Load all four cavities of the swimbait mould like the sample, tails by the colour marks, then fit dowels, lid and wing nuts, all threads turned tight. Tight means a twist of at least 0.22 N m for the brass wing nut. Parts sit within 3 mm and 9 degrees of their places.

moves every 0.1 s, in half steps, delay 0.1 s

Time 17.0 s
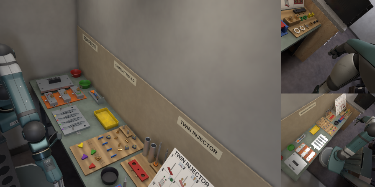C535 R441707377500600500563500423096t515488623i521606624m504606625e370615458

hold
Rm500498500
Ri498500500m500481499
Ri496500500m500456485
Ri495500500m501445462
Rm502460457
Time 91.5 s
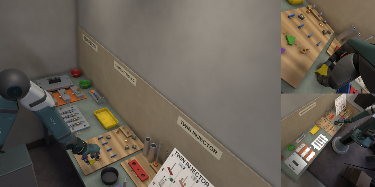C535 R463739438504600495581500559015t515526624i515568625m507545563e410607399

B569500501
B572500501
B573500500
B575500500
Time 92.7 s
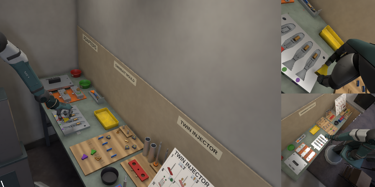C535 R410739512504600495581500559015t515526624i515568625m507545563e357607473

B555500501
B550500500
B545500500
B540500500
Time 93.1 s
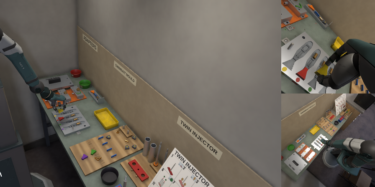C535 R396739531504600495581500559015t515526624i515568625m507545563e343607492

B533500500
B527500500
B520500500
B513500500
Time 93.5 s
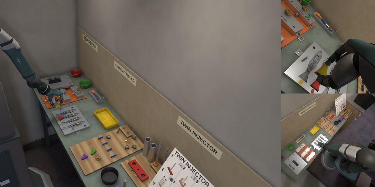C535 R388739542504600495580500559015t515526624i515568625m507545563e334607504

B506500500
hold
hold
R503524497
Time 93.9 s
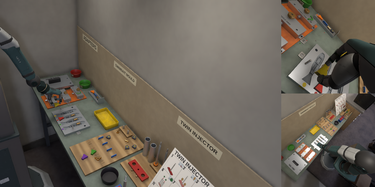C535 R387739543504600495580500559015t515526624i515568625m507545563e332607507

R507548494500502500500
R511556494500504500500
R509546494
R505526495
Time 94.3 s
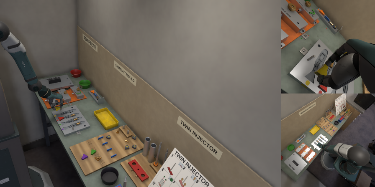C535 R389749542504600494582500558015t515526624i515568625m507545563e340611511

R502510498
hold
hold
R498516500500498498500
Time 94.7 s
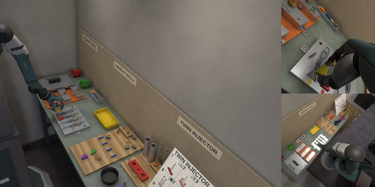C535 R389751542504600494582500558015t515526624i515568625m507545563e344614513

R497534503499496496500
R498538502
R500528500
R500516498
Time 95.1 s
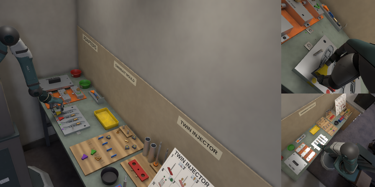C535 R389757542506600494580499559015t515526624i515568625m507545563e349618516

hold
hold
hold
R498500502
R499500504
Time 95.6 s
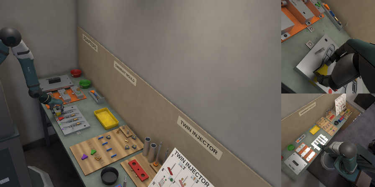C535 R389758542506600494581499559015t515526624i515568625m507545563e351619517

R501502504
R500504502
R500506500
hold
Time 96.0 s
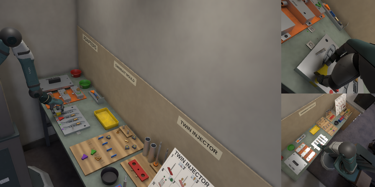C535 R389759543506600494580499559015t515526624i515568625m507545563e351620517

R502502500
hold
R500502500
hold
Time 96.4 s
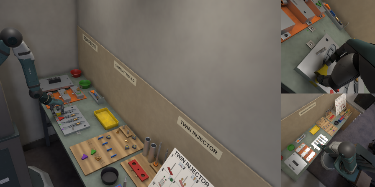C535 R389759542506600494580499559015t515526624i515568625m507545563e352620518

Rt500506499i501495499
Rt500502500i500498500
Rt500499500i500501500
Rt500497500i500503500
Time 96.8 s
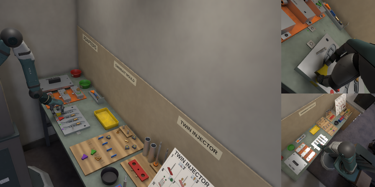C535 R389760542506600494580499559016t515525624i515569625m507545563e352620518

Rt500498500i500502500
hold
R500498500t500499500m500499503
R500490500t500498500i500501500m500499506
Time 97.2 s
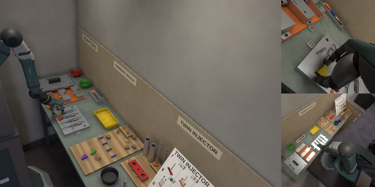C535 R389760542506600494580499559019t515523624i515571625m507545563e352620518

R500480500500502502500i500502500m500499507
R498470502504512511500t500498500m500500506
R499466504509526523500m499500505
R500476508514546536500m499500504
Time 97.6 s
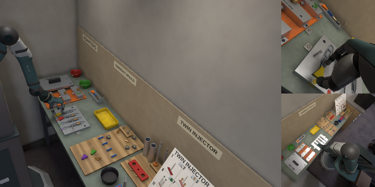C535 R388755543500600496584502554021t515521624i515573625m507543571e348617516

R498488511514562546500
R496496511513568550500
R494496511508572547500
R492498510506574546500
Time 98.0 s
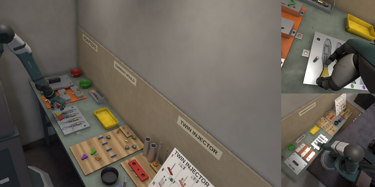C535 R386752546467593516594532508022t515521624i515573625m506543574e345614513

R492498510499574543500
R492498510494574540500
R490496512491574537500
R488496513487572534500
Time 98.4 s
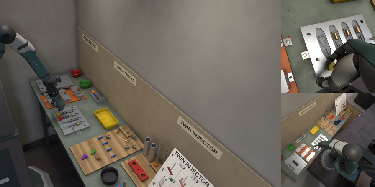C535 R384751549455583534576555466022t515521624i515573625m506543574e346615515

R486496513480572531500
R485494516475572528500
R485492516471570525500
R483494518466568522500
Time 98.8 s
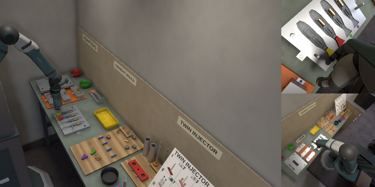C535 R381750552459579545534559427022t515521624i515573625m506543574e347618519

R483494518461566519500
R484492520458562513500
R484492520453560510500
R486492521450556505500
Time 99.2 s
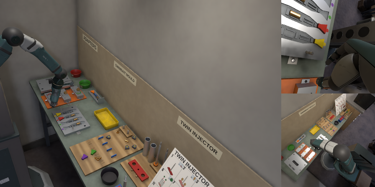C535 R378748557471589535483531407022t515521624i515573625m506543574e350625528

R488494521449552501500
R489494517456540497500
R492496512467528497500
R497498505481516498500
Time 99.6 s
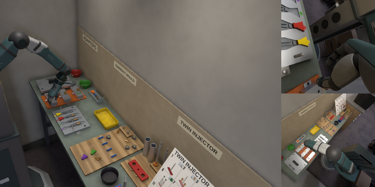C535 R376747560478596515457505410022t515521624i515573625m506543574e351631535

hold
hold
hold
R500500500
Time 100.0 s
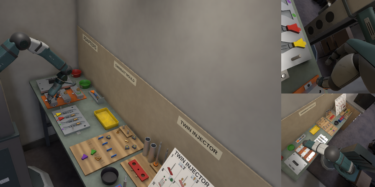C535 R376747560480597511452500412022t515521624i515573625m506543574e352633537

B496500500
B489500500
B479500500
B470500500
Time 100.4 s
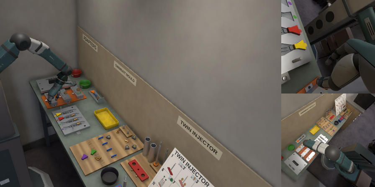C535 R377747558480597511453500412022t515521624i515573625m506543574e353633535

B462500500
B455500500
B449500500
B443500499
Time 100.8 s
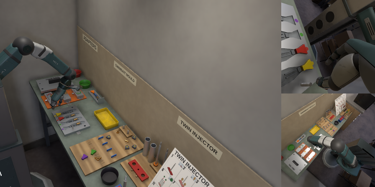C535 R389747542480597511453500412022t515521624i515573625m506543574e365633519

B437500499
B433500499
B430500500
B429500500
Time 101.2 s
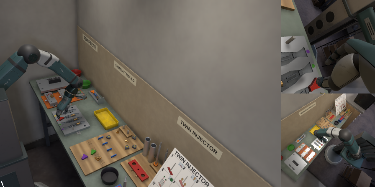C535 R403747522480597511453500412022t515521624i515573625m506543574e377633502

B427500500
B428500500
B429500500
B431500499
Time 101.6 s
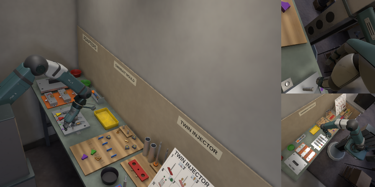C535 R421747497480597511453500412022t515521624i515573625m506543574e395633477

B434500499
B439500499
B445500500
B451500500
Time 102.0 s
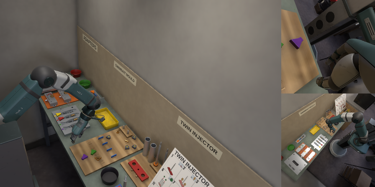C535 R437747475480597511452500412022t515521624i515573625m506543574e411633454

B458500500
B465500500
B473500500
B482500500
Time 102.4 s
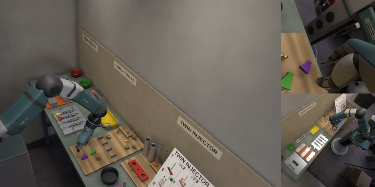C535 R447747461480597511452500412022t515521624i515573625m506543574e422633439

B491500500
hold
hold
hold
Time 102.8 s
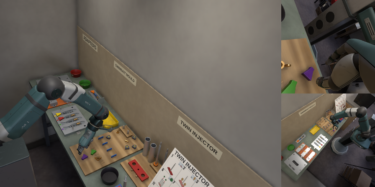C535 R449747458480597511452500412022t515521624i515573625m506543574e425633435

hold
R500502500
R502518498
R502536498500500502500
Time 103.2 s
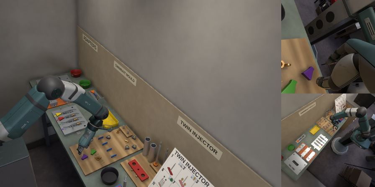C535 R449749458480597511452500412022t515521624i515573625m506543574e425634436

R503546495
R503548497
R502540498
R500530498
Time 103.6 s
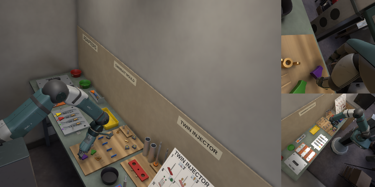C535 R449758457478597511452500412022t515521624i515573625m506543574e429640438

R500516500
hold
R500500500
Rt500504500i500496500
hold
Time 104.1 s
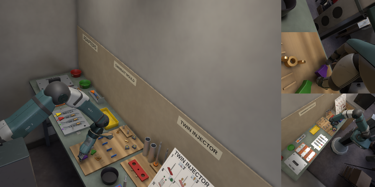C535 R449760457479597511452500412022t515521624i515573625m506543574e429641439

Rt500504500i500496500
Rt500503500i500496500
Rt500503500i500496500
Rt501500500i500499500
Rt500504499i500495499m500500499
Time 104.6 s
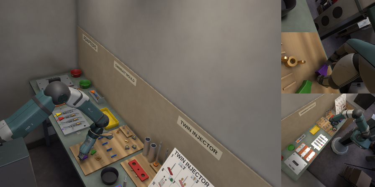C535 R449760457479597511452500412016t515525624i515569626m506543574e429641439

Rt501508498i501492498m500500497
hold
Rt500508498i501491498m500500497
Rm500500497
Rm500500497
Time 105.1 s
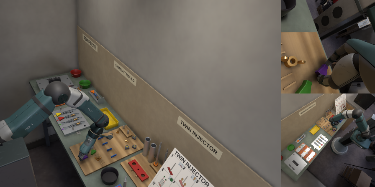C535 R449760457479597511452500412014t515526624i516568625m506543571e429641439

Rm500500497
R500498500
R500490500t501508499m500500497
R500480498502498502500
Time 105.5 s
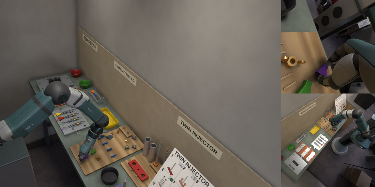C535 R449760457479597511452500412014t515526624i515568625m506543567e429641438

R505476493515488503500
R510478488527478502500m500501498
R517484482539466502500
R522490477547456502500
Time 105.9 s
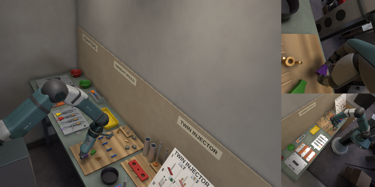C535 R451756456475594522462512408015t515526624i515568625m506544564e427633432

R523494475549448498500
R524494477548444494500
R521494481543440491500
R521492483540438485500
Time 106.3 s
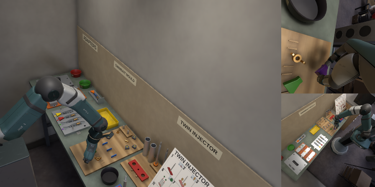C535 R455754452466585540493541409015t515526624i515568625m506544563e427627425

R521492485535436482500
R521492483530434479500
R523492483526432476500
R522490481523432473500
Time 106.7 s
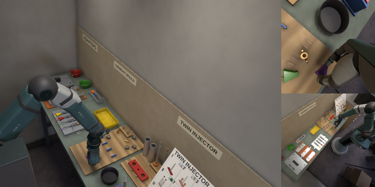C535 R459752448456578543538560430015t515526624i515568625m506544563e425621417

R525488472516432470500
R525488462512434469500
R525488456507436466500
R525488454502436463500
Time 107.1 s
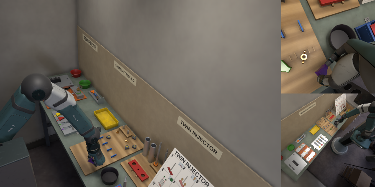C535 R464750442454583531577555467015t515526624i515568625m506544563e422617411

R525488454496436462500
R525488454491436459500
R523488454487438458500
R521490455481440457500
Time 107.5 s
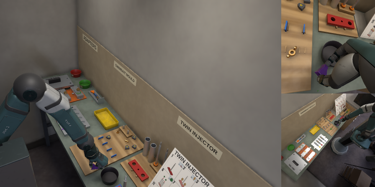C535 R471748430473596508596526512015t515526624i515568625m506544563e418612404

R519492457476442456500
R518492459473446459500
R513494466476456464500
R511496473480470474500
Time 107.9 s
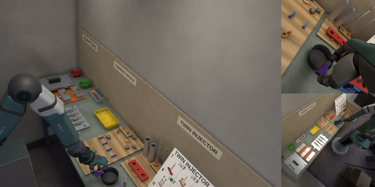C535 R475746422500599488589505545015t515526624i515568625m506544563e417611401

R505500485489484486500
R501500494495494495500
hold
hold
